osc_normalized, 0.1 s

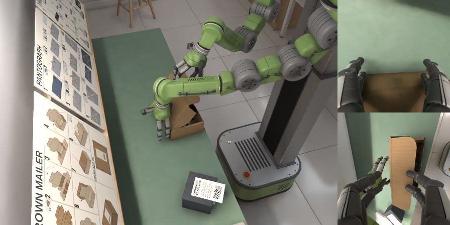R 521 -7 1023, 45 3 -89, -89 -6 -45, 54, tips 19 -35 146, 18 35 146, -18 35 146, -18 -35 146. L 658 46 851, 12 -17 -98, 7 -98 17, 126, tips 18 74 147, 18 -74 147, -18 -74 147, -18 73 146. Base. Camera 845 887 1919, -18 -63 -76, -96 29 -1

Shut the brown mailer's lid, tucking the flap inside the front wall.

[-0.030, -0.002, -0.079, -0.012, 0.107, 0.000, 0.13, 0.000, 0.000, 0.000, 0.000, 0.000, 0.000, 0.000, 0.000, 0.000, 0.000, 0.000, 0.000, 0.000, 0.000, 0.000, 0.000, 0.000, 0.000, -1.00, 0.000, 0.000, 0.000, 0.000, 0.000, 0.000, 0.000, 0.000, 0.000, 0.000, 0.000, 0.000, 0.000, 0.000, 0.000]
